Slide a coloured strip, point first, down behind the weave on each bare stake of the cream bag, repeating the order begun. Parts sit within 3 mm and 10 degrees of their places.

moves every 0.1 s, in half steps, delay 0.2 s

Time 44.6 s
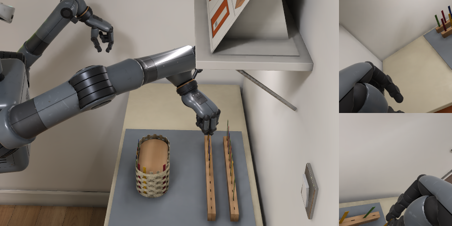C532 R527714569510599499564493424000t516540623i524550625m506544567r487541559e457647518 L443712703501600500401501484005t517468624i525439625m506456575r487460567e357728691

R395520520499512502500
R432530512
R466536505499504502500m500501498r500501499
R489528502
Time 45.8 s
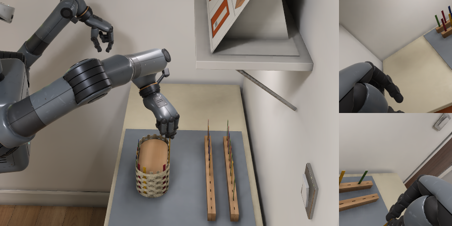C532 R505723574507600498557495418000t516540623i524550625m506545563r486542557e456645519 L443712703501600500401501484005t517468624i525439625m506456575r487460567e357728691

R491514501
R496516501e502500507
R500518500
R500512500
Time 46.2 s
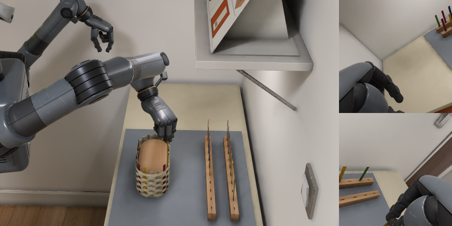C532 R503726575507600498557494418000t516540623i524550625m506545563r486542557e457646520 L443712703501600500401501484005t517468624i525439625m506456575r487460567e357728691

Rt504509497
hold
hold
R500518500
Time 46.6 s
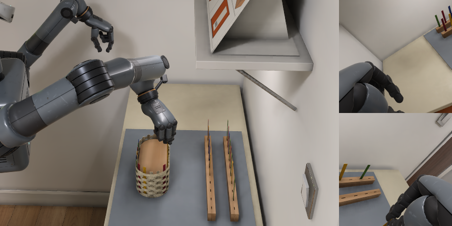C532 R503728575507600498557494418000t516540623i524550625m506545563r486542557e457646520 L443712703501600500401501484005t517468624i525439625m506456575r487460567e357728691

R502540501
R502560501
R500570500t503507498i500492497
R498568499t501502499i500497499
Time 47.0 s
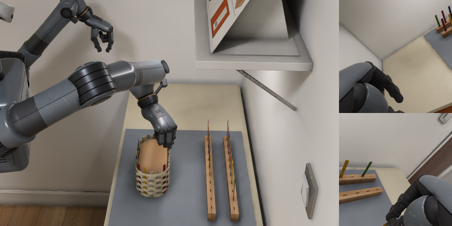C532 R504735575507600498557494418000t516540623i524550625m506545563r486542557e459650522 L443712703501600500401501484005t517468624i525439625m506456575r487460567e357728691

R499556497t500499500i500501500
R500538500t500499500i500501500
R500520500t500499500i500502500
R500508500t500498500i500502500
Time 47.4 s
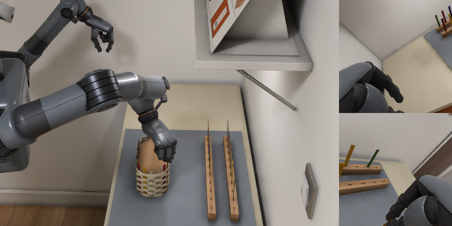C532 R503747575507600498557494418000t516538623i524552625m506545563r486542557e462656525 L443712703501600500401501484005t517468624i525439625m506456575r487460567e357728691

Rt501494500i501508500m500499502r500499502
Rt501492500i501509500m500499506r500499505
R500496500t501495500r500498506
R502474501m500500506r500499506
